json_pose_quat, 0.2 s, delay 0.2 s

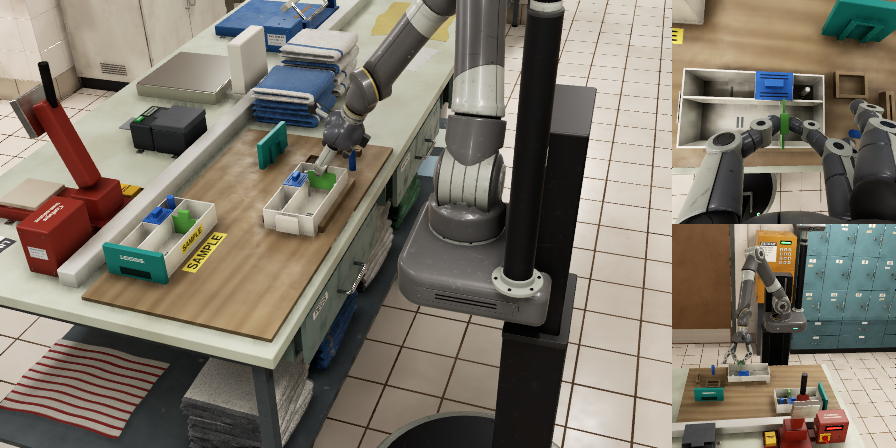R 475 -300 991, 49 -8 -87, -6 -100 6, 5, tips 0 -15 175, 30 94 176, 0 13 178, -30 97 176. Base. Camera -147 1277 1946, 29 -78 -56, -95 -32 -5
{"arm": {"position": [0.475, -0.300, 0.991], "rotation": [0.034, 0.966, -0.020, 0.254], "gripper": 0.005, "thumb": [0.000, -0.015, 0.175], "index": [0.030, 0.094, 0.176], "middle": [0.000, 0.013, 0.178], "ring": [-0.030, 0.097, 0.176]}, "base": [0.000, 0.000, 0.000]}

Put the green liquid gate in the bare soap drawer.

{"arm": {"position": [0.474, -0.299, 0.967], "rotation": [0.035, 0.966, -0.021, 0.254], "gripper": 0.000, "thumb": [0.000, 0.010, 0.162], "middle": [0.000, -0.026, 0.155], "ring": [-0.030, 0.096, 0.176]}}
